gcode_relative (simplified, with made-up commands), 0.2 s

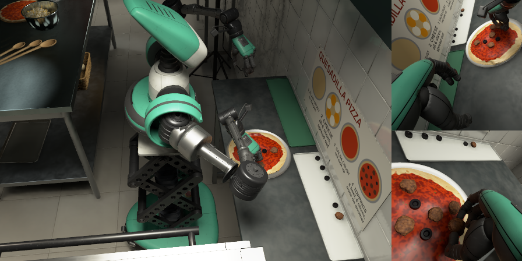R 326 -144 37, 9 8 -99, 64 -76 -1, 13, tips 17 25 107, 18 63 108, 7 43 69, -10 41 61, -22 40 56. L 330 190 236, 1 1 -100, -59 81 0, 62, tips 15 -8 124, 24 -85 125, 6 -86 125, -9 -40 66, -21 -39 59. Base. Camera 32 -1015 1162, 6 68 -73, 100 -9 -1

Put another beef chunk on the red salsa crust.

T1 G91 G1 X-22.4 Y28.8 Z-10.0 A0.1 B-0.3 C2.7 S9.9
T2 G91 G1 X0.0 Y0.0 Z0.0 A0.0 B0.0 C0.0 S61.9
